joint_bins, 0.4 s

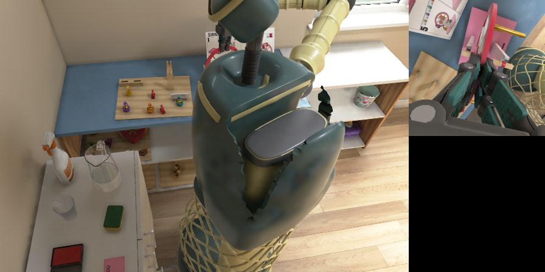R joints 121 67 56 119 97 80 -32, 625 -370 324, 0 -1 -100, -98 18 0, 5. Torso joints 750. Base. Camera -452 505 1230, 53 -38 -76, -56 -83 3

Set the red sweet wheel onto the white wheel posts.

128 128 128 128 128 127 128 0 128 128 128 128
